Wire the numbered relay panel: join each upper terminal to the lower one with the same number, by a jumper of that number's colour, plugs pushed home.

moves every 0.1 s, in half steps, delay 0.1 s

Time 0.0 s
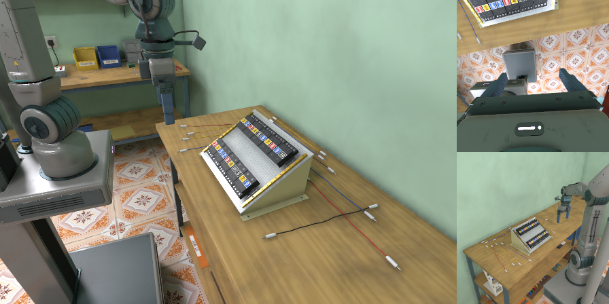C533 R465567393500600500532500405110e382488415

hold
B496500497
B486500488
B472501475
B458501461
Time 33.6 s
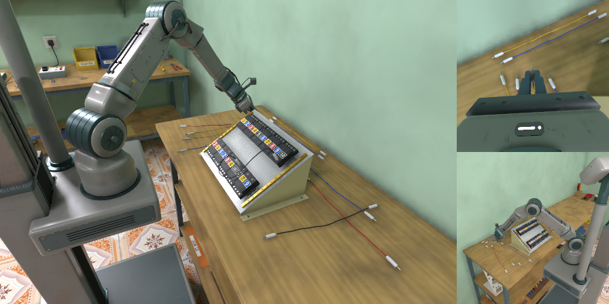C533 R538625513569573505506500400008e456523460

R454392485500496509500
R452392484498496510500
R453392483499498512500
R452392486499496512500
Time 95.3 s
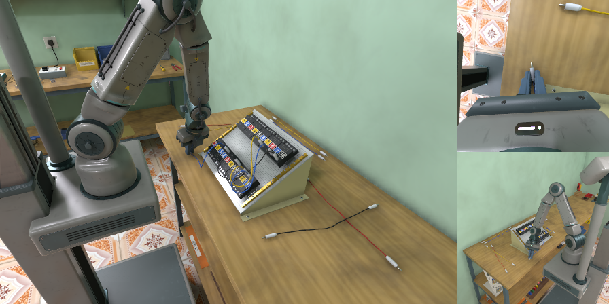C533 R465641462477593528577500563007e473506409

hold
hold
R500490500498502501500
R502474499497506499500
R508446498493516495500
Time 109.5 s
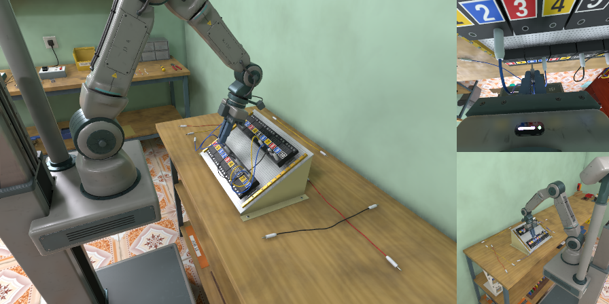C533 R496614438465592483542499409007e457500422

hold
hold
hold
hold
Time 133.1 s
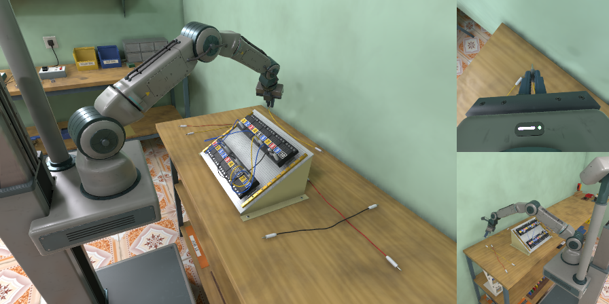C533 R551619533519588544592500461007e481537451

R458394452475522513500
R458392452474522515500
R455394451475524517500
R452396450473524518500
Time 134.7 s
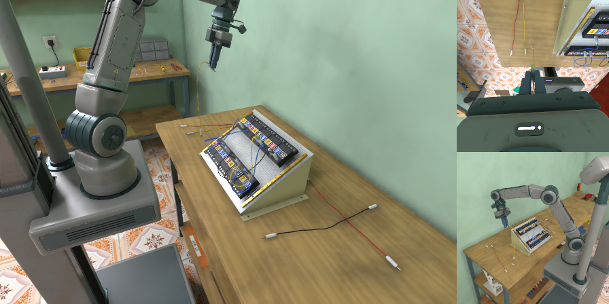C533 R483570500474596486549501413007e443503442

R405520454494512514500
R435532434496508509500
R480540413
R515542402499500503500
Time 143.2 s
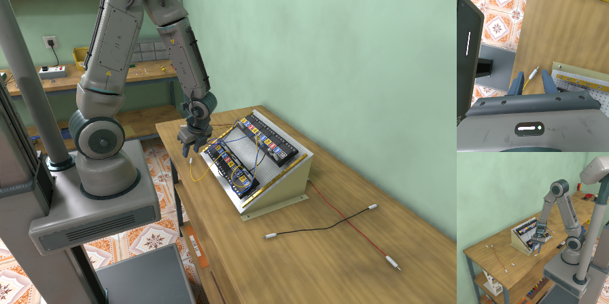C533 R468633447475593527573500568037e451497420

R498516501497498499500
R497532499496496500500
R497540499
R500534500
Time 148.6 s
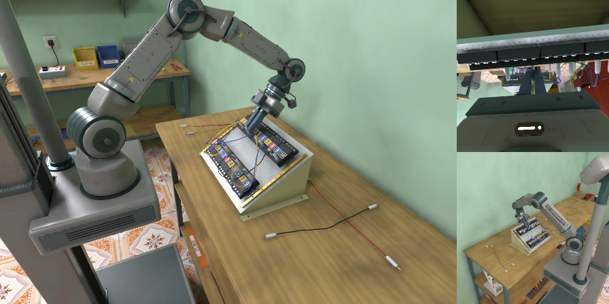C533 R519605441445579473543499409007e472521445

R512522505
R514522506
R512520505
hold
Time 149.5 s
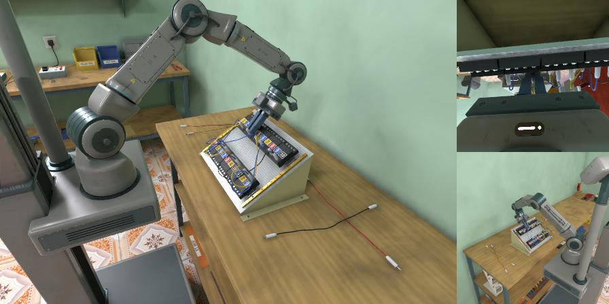C533 R520607442444578473542499409007e474523445

hold
R500498500
hold
R500498500500500500510
hold
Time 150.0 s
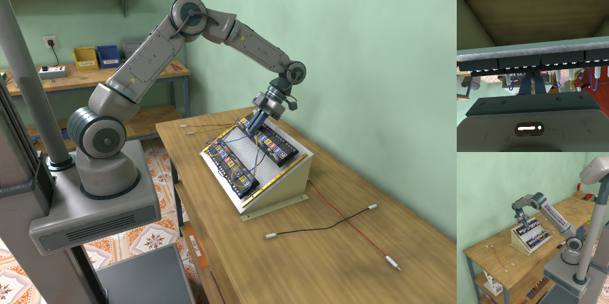C533 R520607442445579473543499409007e474522445

hold
hold
R503494501
R509486504
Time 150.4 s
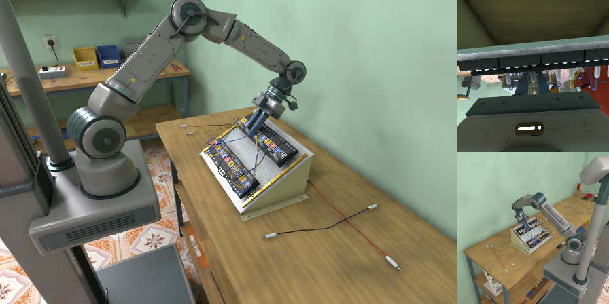C533 R520607442445579473543499409017e474522445

R524468508501500497500e504506500
R542446508e512510496
R558428499504500494507
R571424484507498487500
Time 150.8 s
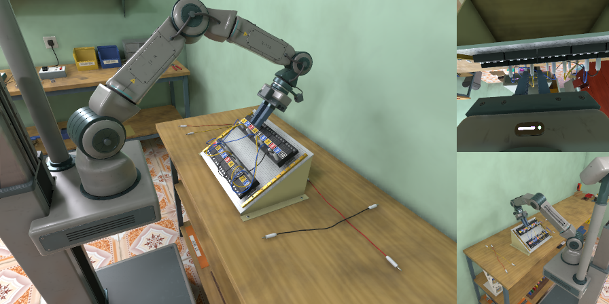C533 R526598443446580474543499410017e475523445

R578426464510498479500
R581432452511498477500
R584440444513498473500
R588452439514496470500
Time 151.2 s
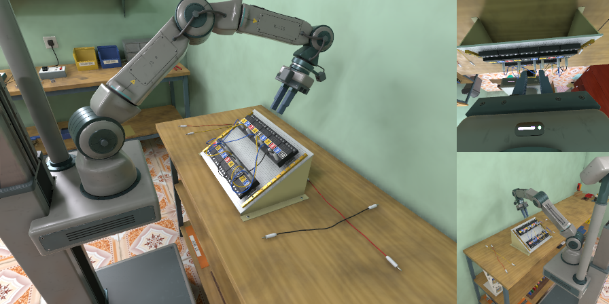C533 R542584436457588479544499410024e479523438

R592464435517496467500
R596476433518496464500
R600484431518494464500
R600492433518494461500
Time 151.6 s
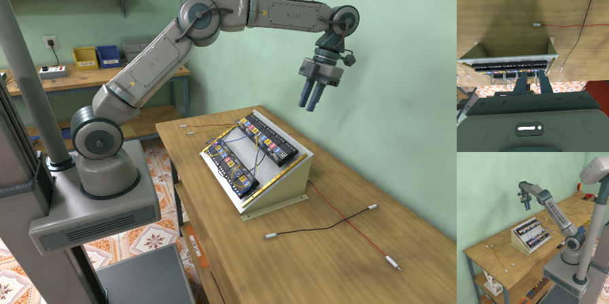C533 R561577424479597489546500411024e484522428

R601500435520494460500
R602506432520496460500e524510450
R601516435520496460500e525516449
R598532437523496461500e525516447
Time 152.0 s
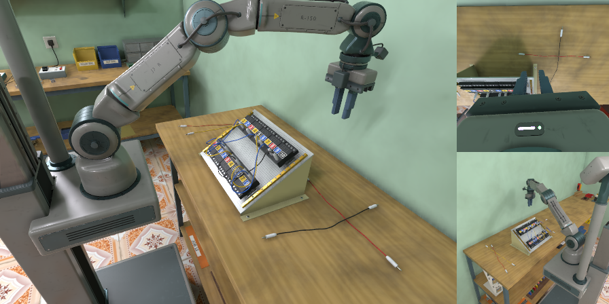C533 R581577410505600502549499413024e489523417

R590548443523494461500e518514448
R581564447521494462500
R569582460521496462500
R558594468522496464500
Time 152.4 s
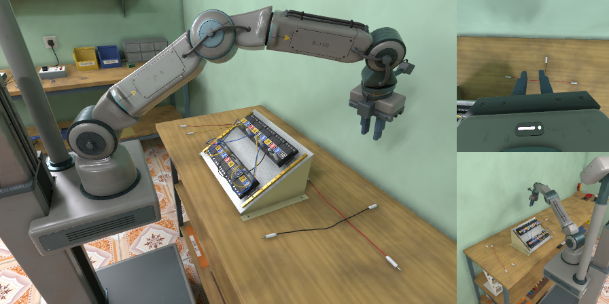C533 R599587399530594518552500415024e494527406

R546604476521496467500
R537608481519496470500
R531610486518498473500
R525612487516498474500
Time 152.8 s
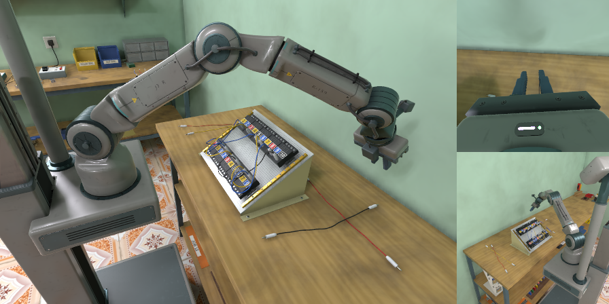C533 R608607394548582531555500416024e497531396

R520606490514498479500
R516594492511498486500e523554457
R512572496506498490500
R508548498
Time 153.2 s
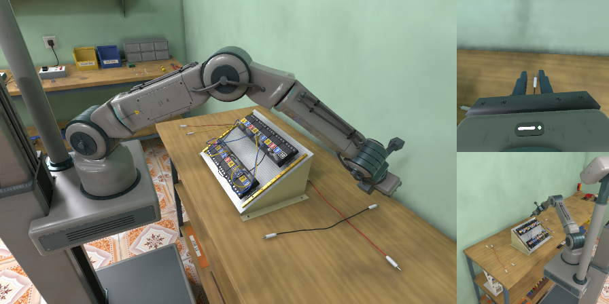C533 R612627392558572539556500417024e502540385

R504524498
hold
hold
hold
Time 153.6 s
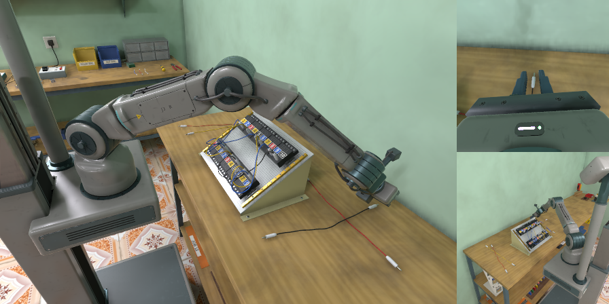C533 R613631391559571539556500417024e504545383

R494520501500490500500
R491540500502482499500
R493550499503486501500
R498536501
R499524503
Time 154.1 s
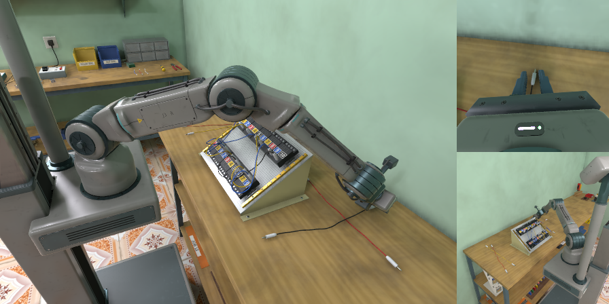C533 R612638391555571544562500422024e505550380

R500514500
hold
R500502500500500500476
hold
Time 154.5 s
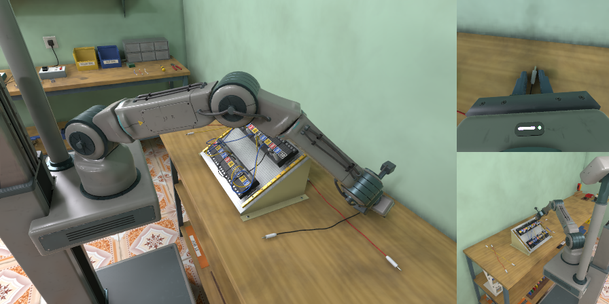C533 R612641391555571544563500422024e506552380

hold
hold
hold
hold
R498492501
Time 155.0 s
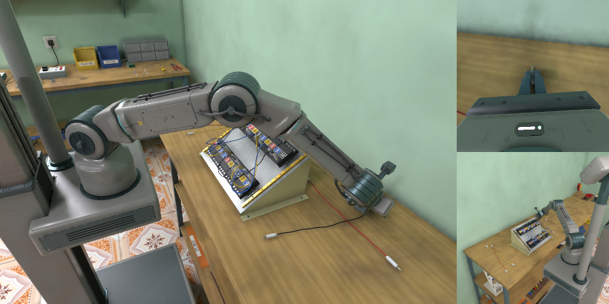C533 R612641391555570544562500422007e506552380

R495476498499500503500
R488446490496502505500
R477424478491502509500
R459418460488504515500
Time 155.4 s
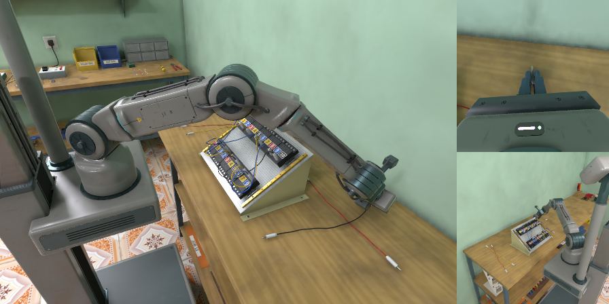C533 R610634390554572543562500421007e505548381

R443422446484506522500
R432428434481508525500
R426432430480508526500
R424436426479510529500e470448533
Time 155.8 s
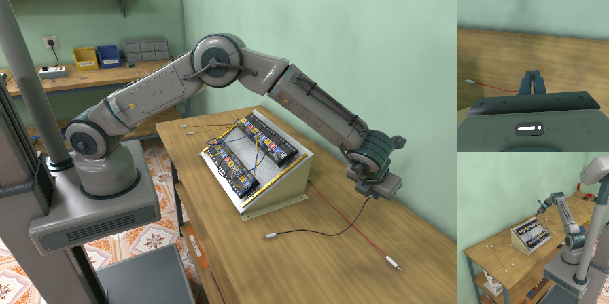C533 R599618379545584532558500419007e498533385

R424436426478510532500
R424434426477510534500
R422434426478510536500
R422434426478510536500
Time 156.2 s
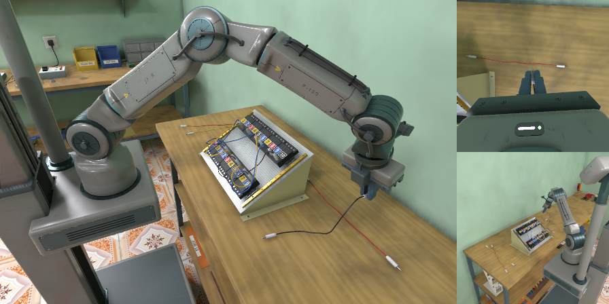C533 R584605364528595516553499415007e492524390

R422434427478510536500
R422432427480510535500
R422430427482510534500
R422430427484510531500
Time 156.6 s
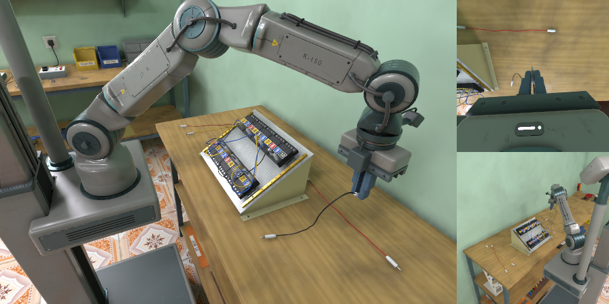C533 R569592349505600501547498412007e489520391

R422432430486508530500
R420434435487508527500e491492491
R421440446489506522500e486486498
R423466485492504515500
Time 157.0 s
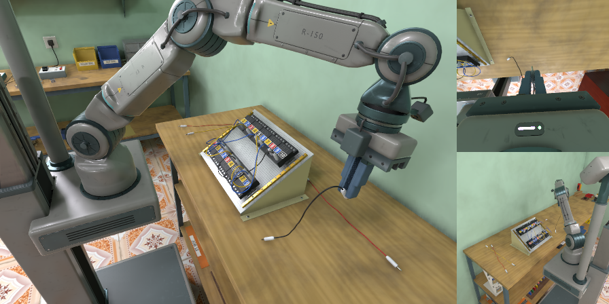C533 R553578335486599491542498409007e487519389

R424496528496502509500
R434520569
R445528591
R451530602
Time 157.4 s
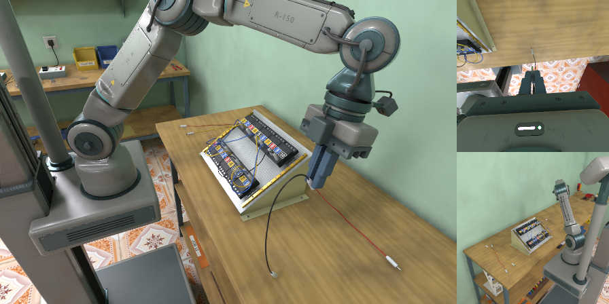C533 R539578342481598488541497409007e479510396

R449526602
R447528603
R445532600
R445540595e445472533
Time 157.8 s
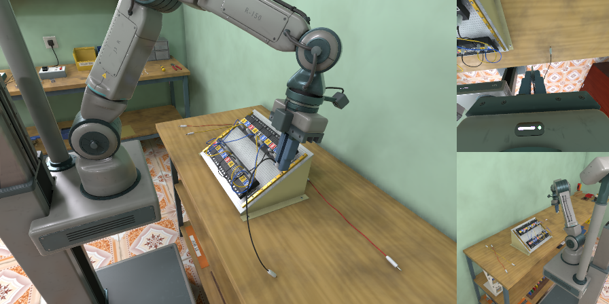C533 R528584362481598488541497409007e465501405

R444544592
R443542594
R445536598
R450532600
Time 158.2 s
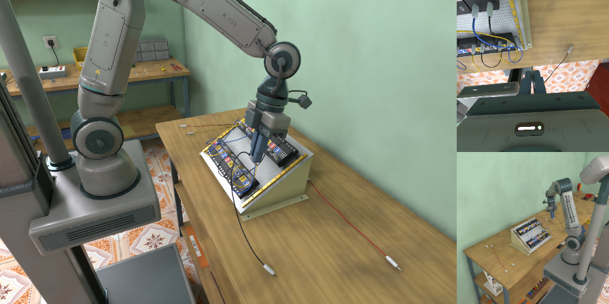C533 R517592381481598488541497409007e454495411

R457536601501500502500
R469550592
R482566579
R501574558
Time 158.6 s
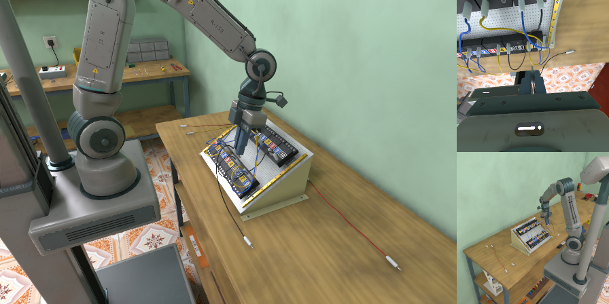C533 R508601400481597488541497409007e447493414

R514568540
R517550520
R514530511
R508514503
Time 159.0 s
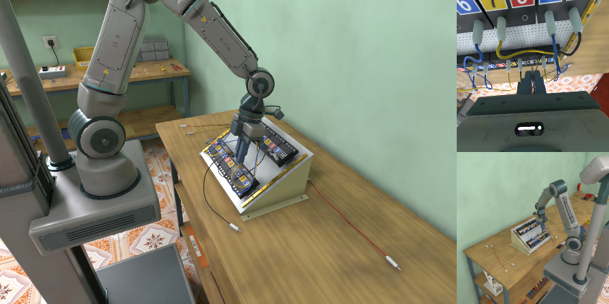C533 R510613408480597488541497409007e454498421

hold
hold
hold
hold
R503504501
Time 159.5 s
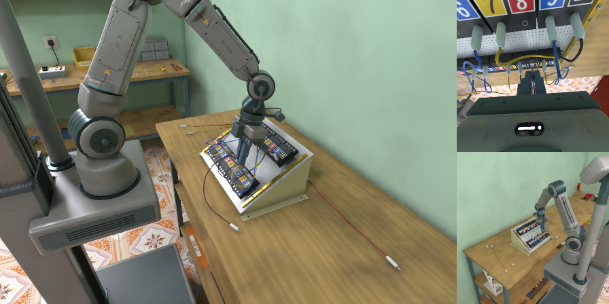C533 R511614408481597489541497409007e456499422

R506510504
R508512503
R505510502
R505508502
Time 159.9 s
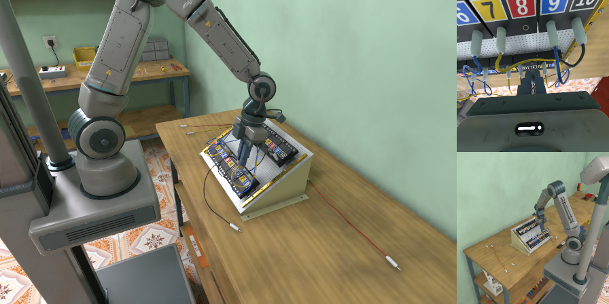C533 R512616408481597488541497409007e458500423

R506510504
R510516506
R512520505
R513520504
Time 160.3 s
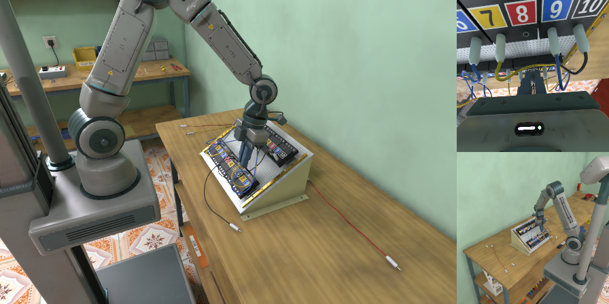C533 R513618409480597488541497409008e460501424

R513520504e516514514
R511516503e511512512
hold
hold
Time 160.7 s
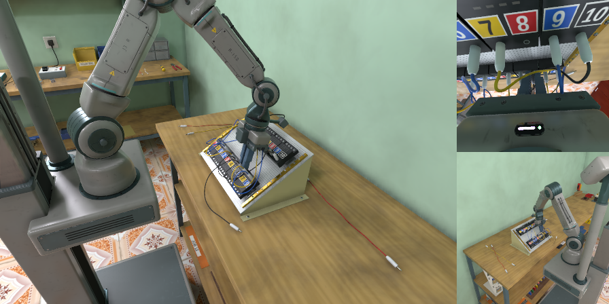C533 R514619409479597488541498409008e462503426

hold
R505506502
R500498500
R499496498
hold
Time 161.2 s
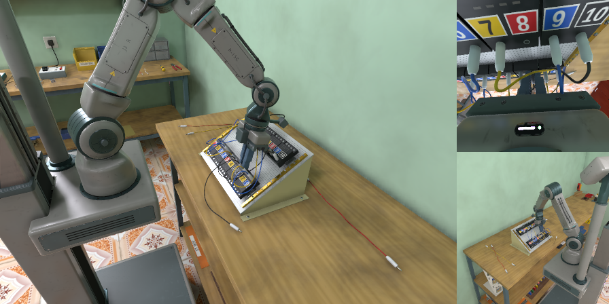C533 R514619409480597488541498409008e461503425

hold
hold
R500496500500500500510
hold
hold
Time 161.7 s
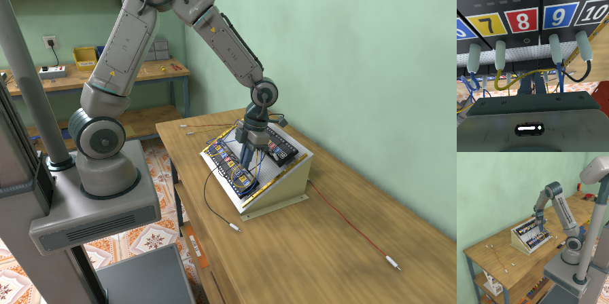C533 R514619409481597489541498409016e461502425

hold
R503494501
R504482503
R509458504
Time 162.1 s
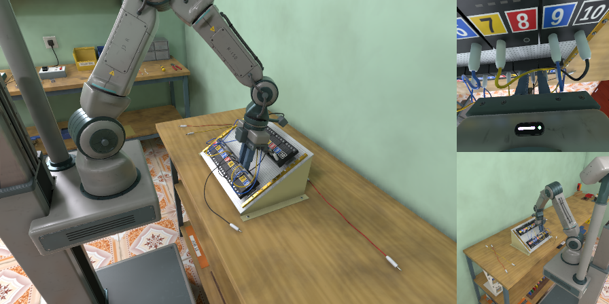C533 R514618409481597489541498409018e460502425

R513428507
R516404505
R515392499
R504400478
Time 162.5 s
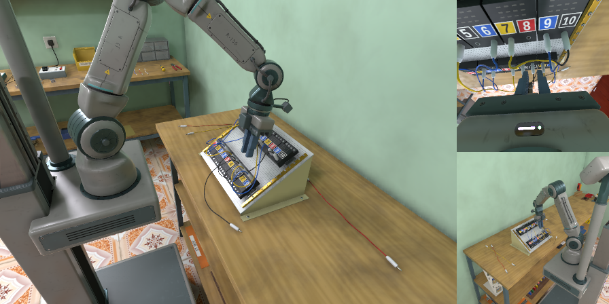C533 R516605410481597489541498409018e455499422

R490418445
R475446416500502500500
R465474397500504500500
R462500396501514497513
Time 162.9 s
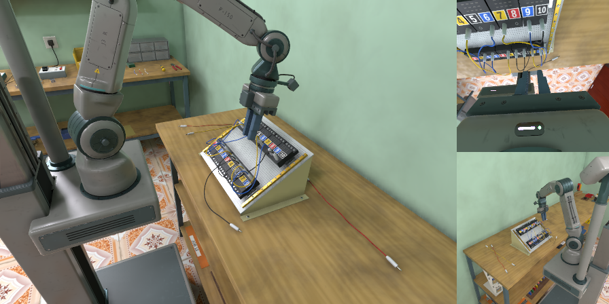C533 R515589401481598489541498409018e447494413

R467516400503532489500
R473530417504550482500
R480542434504564478500
R490552454502570474500
